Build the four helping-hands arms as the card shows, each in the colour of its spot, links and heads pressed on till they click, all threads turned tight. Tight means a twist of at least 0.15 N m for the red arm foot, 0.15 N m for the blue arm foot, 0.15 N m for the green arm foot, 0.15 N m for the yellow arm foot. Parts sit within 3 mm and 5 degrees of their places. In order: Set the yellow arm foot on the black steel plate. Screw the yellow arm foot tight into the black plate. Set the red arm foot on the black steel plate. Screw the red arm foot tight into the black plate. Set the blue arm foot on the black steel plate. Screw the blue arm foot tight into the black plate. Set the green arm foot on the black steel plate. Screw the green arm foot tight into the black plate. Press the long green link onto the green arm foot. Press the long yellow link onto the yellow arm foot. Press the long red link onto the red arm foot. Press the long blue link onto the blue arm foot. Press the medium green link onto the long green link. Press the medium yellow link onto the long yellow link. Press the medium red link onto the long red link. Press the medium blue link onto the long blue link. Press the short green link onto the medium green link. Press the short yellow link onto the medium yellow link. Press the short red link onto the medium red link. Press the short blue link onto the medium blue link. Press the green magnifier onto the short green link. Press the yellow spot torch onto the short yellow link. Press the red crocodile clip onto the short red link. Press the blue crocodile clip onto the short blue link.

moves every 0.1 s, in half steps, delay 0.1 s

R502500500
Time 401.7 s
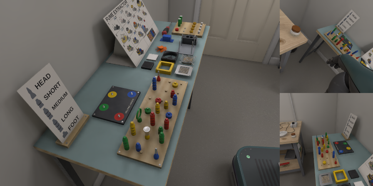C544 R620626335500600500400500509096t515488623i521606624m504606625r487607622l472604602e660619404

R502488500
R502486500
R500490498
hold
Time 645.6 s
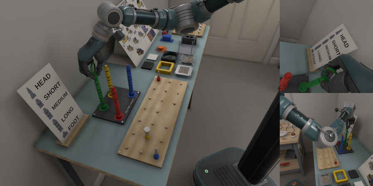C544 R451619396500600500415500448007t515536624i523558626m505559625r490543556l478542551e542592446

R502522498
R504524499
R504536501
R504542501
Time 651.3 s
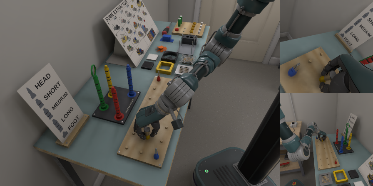C544 R499659355500600500400500496013t515532624i524559626m507560626r490540566l479539560e572618424

Rt500504500m500497499
Rt500499500i500497499m500499499
Rt501506498i499493499m499496498r500501499l500500499
Rt501513496i498490498m499492497r500500497l500500497
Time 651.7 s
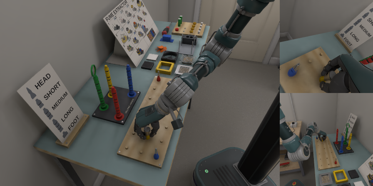C544 R499659355500600500400500496011t515533624i524558626m507559625r490540566l479539560e572618424

Rt502518494i498489496m499490496
Rr500500497l501500497
Ri498489496m500490496r500500497l501501497
Rr500500497
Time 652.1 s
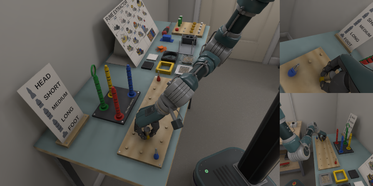C544 R499659355500600500400500496008t515534624i524557625m506558625r490540562l479539556e572618424

Rr500500497l500500498
Rt501517494m499490495r500501497l500500498
R504496499
R504470499
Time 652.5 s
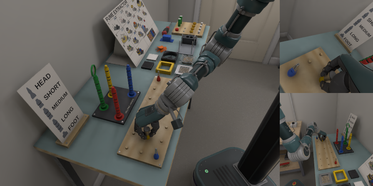C544 R499659355500600500400500496008t515535624i524557626m507558626r491540558l479540553e572618424

R504436499r499501498l500501498e481494504
R504404499e472490500
R500390498t502511497i498493498m499492497e465490493
R498386498t503513496i498492497m499491496r500502499l500501499
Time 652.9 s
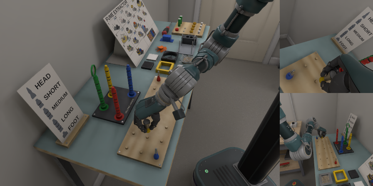C544 R499642355500600500400500496008t514534624i524556626m506558626r490541556l478541551e568616424

R498390504t503515495i498491497
R485402524t503517494i498490496m500490495
R470420549m500491495
R454450573
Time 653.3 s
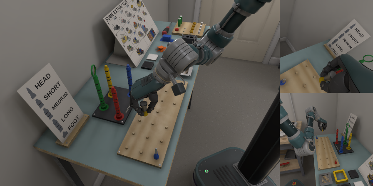C544 R496623359500600500400500496007t514534624i525555626m507557626r490543556l478542551e560613423

R447476586t503512497i498494498m499493497
R442490593e489474567
R442490593t503512496
R442490593
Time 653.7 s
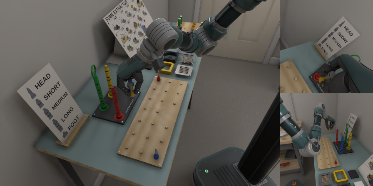C544 R484619378500600500400500496008t515534624i524556626m506557626r490543556l478542551e557608435

R442490593t502513495i498492497
R442490593t503515495i498491497m500492496
R444490594t503517494i498490496
R444490594m500491495
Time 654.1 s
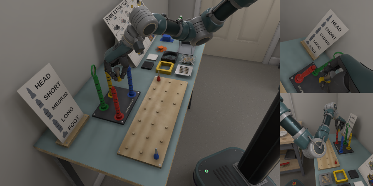C544 R471618397500600500400500496007t515534624i524556626m506557626r490543556l478542551e556603445

R444490592502498500500i497490496
R449490582
R457492569500500502500
R475494539
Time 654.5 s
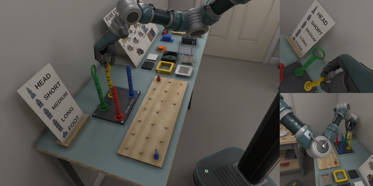C544 R460617414501600500400501495008t515534624i524556626m506557625r490543556l478542551e553597451

R492496513
R504498499t503516495i498492497m499492496
Rt502512496i499493497m500494497
R504500499t502515495i498492497m500493496
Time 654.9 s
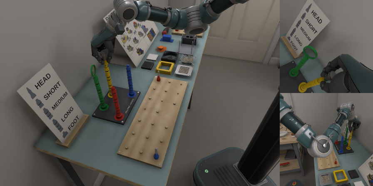C544 R459616416500600500400500495008t515534624i524556626m506557625r490543556l478542551e553597452

R502504498t503521492i498489495m500490494
R500512498
R502516496t504521492i497488496m499489495
R504518497t504521492m498488494
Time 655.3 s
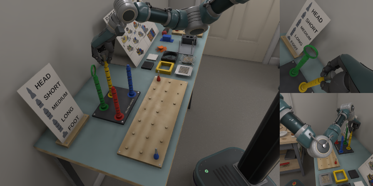C544 R458618416500600500400500495007t515535624i525556625m507558625r490543556l478542551e554597451

R504520497
R504524499i497488495
R504532499t505524490i497487494m500487493
R504540499t505527488i497485493m500486492
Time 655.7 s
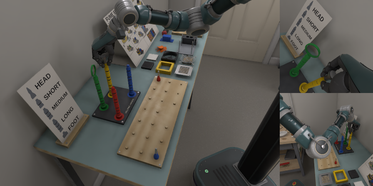C544 R458620416498600500400498495007t514534624i524555626m505557625r490543556l478542551e555598451

R506540499t504530487i496484493m500485493
R506536499
R506514499
R504494499
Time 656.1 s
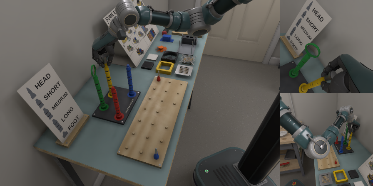C544 R459620416498600500400498495007t513535623i522556626m506558625r490543556l478542551e555598451

R504490499
hold
Rt504522491i499486494m499487493
hold
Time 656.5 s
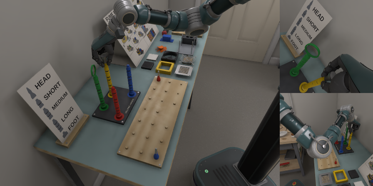C544 R459620416500600500400500495007t513535623i522556626m506558626r490543556l478542551e554598451

R504492499t505525490i499485494m499485492
Rt503520492i498489495m500489494
R504496499t501507498i498497499m501496499
R504500499t500499500i499503501m501501500
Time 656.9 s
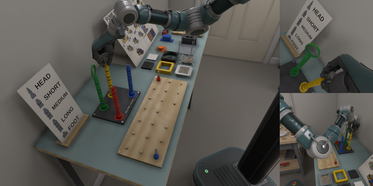C544 R459620416500600500400500495006t513535623i524555625m505558626r490543556l478542551e554598451

R502502498t500498500i499503500m501501500
R502498498t500497500i499502500m500502500
R502472500t500497500i499503500m500502500
R504440501t500495500i500507500m500506500r500499501l500499501
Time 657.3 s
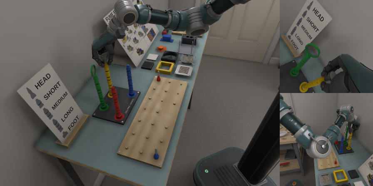C544 R459618416500600500400500495012t513532624i523559626m505561626r490543556l478542551e554597451

R506408501t501492500i500511499m500508499r500499502
R514404502t501499500i501505499m501502499r500498506l501498505
R541444511t501500501i500502500m501500500r500500505l501499504
R570500523i501499501m501499500r500499503
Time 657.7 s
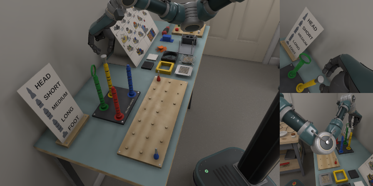C544 R462602417499600500400499495023t514528624i523567625m506566626r490541561l479539555e550593454

R585544529i500498501r500500502l500500502
R585558531t501500500i500498500r500500502
R583568527r500500502l500500502
R581568526r500500502
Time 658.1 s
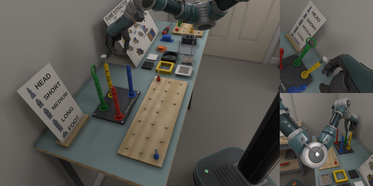C544 R478613423500600500400499496022t515528624i524565626m506566625r490541563l478539557e569598461

R581568526r500500502l500500502
R581566530r500500502
R583568531
R583568529r500499501l501500501
